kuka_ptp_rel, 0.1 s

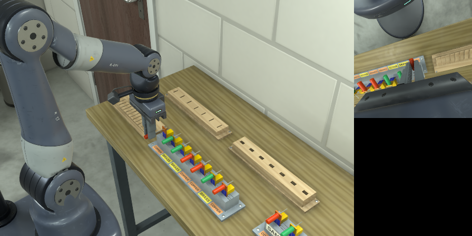R joints -7 9 111 0 61 12, 356 39 83, -2 0 -100, 8 100 0, 10. Torso joints 463. Base. Camera -112 -703 827, 47 62 -62, 77 -63 -4

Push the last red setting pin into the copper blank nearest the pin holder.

PTP_REL {A1 0.31, A2 0.16, A3 -0.16, A4 0.25, A5 -0.36, A6 -0.49}
GRIP(0.0)
